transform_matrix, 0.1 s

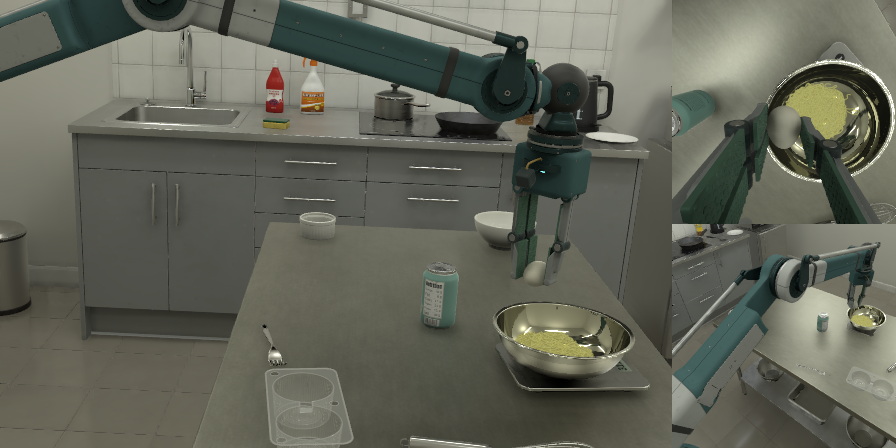R 877 -821 1046, 0 2 -100, 6 -100 -2, 41. Camera -327 -1555 1520, 67 68 -29, 72 -69 4
matrix: 0.998 0.060 0.000 0.877 0.060 -0.998 0.022 -0.821 0.002 -0.022 -1.000 1.046; gripper: 0.041

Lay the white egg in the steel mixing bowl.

matrix: 0.998 0.059 0.005 0.863 0.059 -0.998 0.006 -0.864 0.005 -0.006 -1.000 1.015; gripper: 0.038
